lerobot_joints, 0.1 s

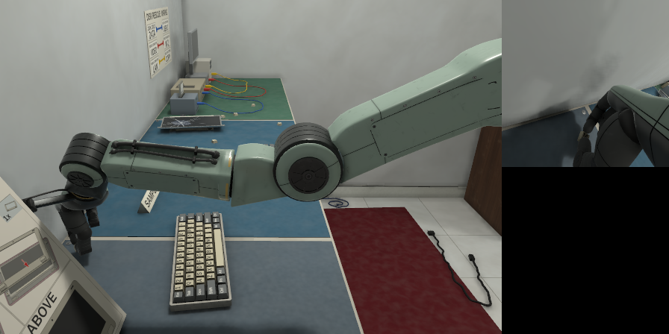R joints 6 55 40 -28 -72 55, 861 -148 29, 0 0 -100, 54 -84 0, 2, tips 22 39 129, 24 69 131, 8 53 79, -13 49 71. Torso joints 600. Base. Camera 548 537 505, -4 -91 -41, -100 5 0
{"j1.pos": 6.3, "j2.pos": 55.3, "j3.pos": 39.8, "j4.pos": -28.5, "j5.pos": -72.1, "j6.pos": 54.8, "grip.pos": 2, "thumb_x.pos": 22.2, "thumb_y.pos": 39.4, "thumb_z.pos": 129.0, "index_x.pos": 24.3, "index_y.pos": 68.9, "index_z.pos": 130.9, "middle_x.pos": 7.9, "middle_y.pos": 52.6, "middle_z.pos": 79.5, "ring_x.pos": -13.3, "ring_y.pos": 49.3, "ring_z.pos": 71.4, "t1.pos": 599.6, "forward.pos": 0.0, "left.pos": 0.0, "turn_left.pos": 0.0}

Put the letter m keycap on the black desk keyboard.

{"j1.pos": 6.3, "j2.pos": 55.3, "j3.pos": 40.0, "j4.pos": -28.5, "j5.pos": -72.2, "j6.pos": 54.7, "grip.pos": 0, "thumb_x.pos": 22.9, "thumb_y.pos": 45.5, "thumb_z.pos": 126.0, "index_x.pos": 25.3, "index_y.pos": 63.0, "index_z.pos": 127.9, "middle_x.pos": 7.9, "middle_y.pos": 52.5, "middle_z.pos": 76.8, "ring_x.pos": -13.3, "ring_y.pos": 49.7, "ring_z.pos": 69.5, "t1.pos": 599.7, "forward.pos": 0.0, "left.pos": -0.1, "turn_left.pos": 0.0}
